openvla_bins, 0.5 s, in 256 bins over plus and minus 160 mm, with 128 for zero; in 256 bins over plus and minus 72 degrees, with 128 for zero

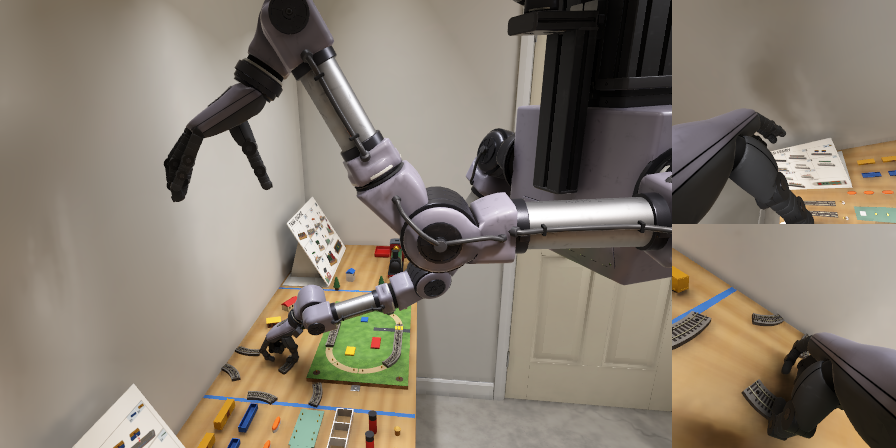R -157 395 1218, 6 95 30, -94 -5 33, 19, tips 16 23 109, 23 70 110, 5 43 74, -11 40 66, -27 37 59. L -158 -54 595, 5 95 30, 97 -12 21, 96, tips 15 12 123, 26 -105 124, 5 -106 125, -16 -106 122, -40 -102 103. Base. Camera 1606, -5 -95 -30

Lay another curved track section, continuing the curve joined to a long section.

145 114 120 129 132 130 52 128 128 127 128 128 128 128 128 128 128 128 128 128 128 128 128 128 128 128 128 128 255 128 128 128 128 128 128 128 128 128 128 128 128 128 128 128 128 128 128
